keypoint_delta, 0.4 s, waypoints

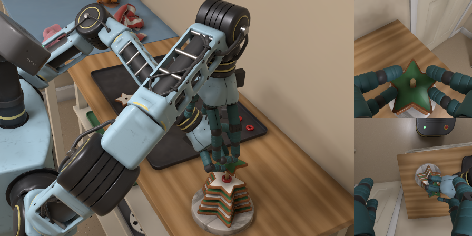R 85 542 671, 0 100 0, -37 0 93, 112, tips 19 -66 131, 19 66 131, -19 66 131, -19 -66 131. L 160 729 794, 73 67 -14, -19 0 -98, 28, tips 19 24 112, 19 -21 111, -19 -30 114, -19 29 114. Base. Camera 912, 2 61 79, 100 -4 0

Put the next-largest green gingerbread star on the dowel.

R500500500500500501500500501 L500544500501500504499500495t500500500i500500500m500510496r500490496 B500500500
